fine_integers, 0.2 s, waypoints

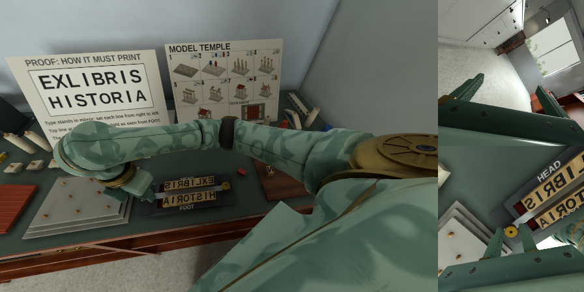R 430 25 832, -1 -1 -100, -83 -55 1, 34. L -117 441 521, -93 37 -8, 21 67 71, 110. Base. Head -38 51. Camera 186 -47 1232, 49 -39 -78, -62 -79 0
42951,2487,83245,27626,-14792,-60,3361,-11709,44082,52100,3571,-16924,-8863,11000,0,0,0,-6632,8927

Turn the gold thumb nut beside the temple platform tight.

42911,2553,83300,27495,-15031,-67,0,-11702,44079,52107,3573,-16945,-8870,11000,-1,9,3,-6623,8932
